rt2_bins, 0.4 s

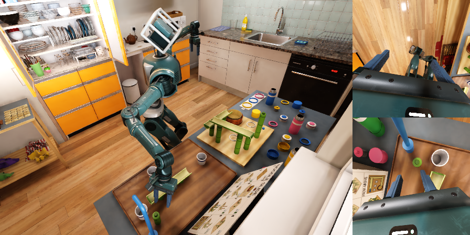R 33 -810 140, -13 -33 -93, -92 40 -1, 48. L 302 359 387, 1 0 -100, 34 -94 1, 110. Base. Camera 131 -1189 896, -2 79 -62, 100 -3 -6

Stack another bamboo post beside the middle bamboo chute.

0 104 109 105 128 129 119 145 128 128 128 128 128 128 0 128 128 128
